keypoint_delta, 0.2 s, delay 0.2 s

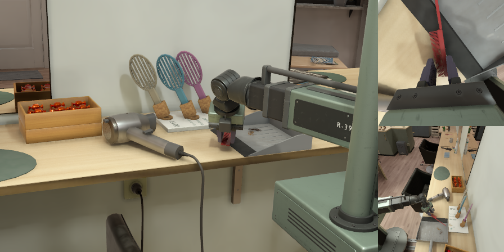R 123 503 1449, 7 90 42, 99 0 -17, 25. Camera 542, 1 31 95, 100 -3 0

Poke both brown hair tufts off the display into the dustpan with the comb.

R498499499524500497475500505
